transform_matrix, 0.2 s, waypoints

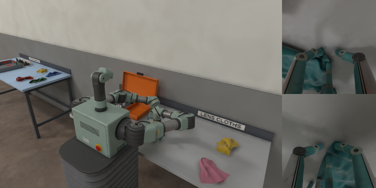R 468 -100 15, 0 0 -100, -44 90 0, 36, tips 0 -27 147, 23 12 146, -22 13 146. L 596 8 15, 0 0 -100, 95 -30 0, 37, tips 0 28 147, 23 -12 146, -22 -13 146. Base. Camera -569 -685 966, 74 52 -43, 58 -81 1
right matrix: -0.896 -0.444 -0.001 0.468 -0.444 0.896 0.002 -0.100 -0.001 0.003 -1.000 0.015; gripper: 0.036; thumb: 0.000 -0.027 0.147; index: 0.023 0.012 0.146; middle: -0.022 0.013 0.146
left matrix: 0.298 0.955 0.004 0.596 0.955 -0.298 -0.001 0.008 0.001 0.005 -1.000 0.015; gripper: 0.037; thumb: 0.000 0.028 0.147; index: 0.023 -0.012 0.146; middle: -0.022 -0.013 0.146
base: 0.000 0.000 0.000

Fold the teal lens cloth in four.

right matrix: -0.897 -0.442 -0.002 0.470 -0.442 0.897 0.001 -0.097 0.001 0.002 -1.000 0.013; gripper: 0.030; thumb: 0.000 -0.023 0.146; index: 0.019 0.012 0.147; middle: -0.019 0.011 0.147
left matrix: 0.298 0.955 0.003 0.594 0.955 -0.298 -0.001 0.007 0.000 0.003 -1.000 0.012; gripper: 0.030; thumb: 0.000 0.023 0.147; index: 0.020 -0.012 0.147; middle: -0.019 -0.011 0.147
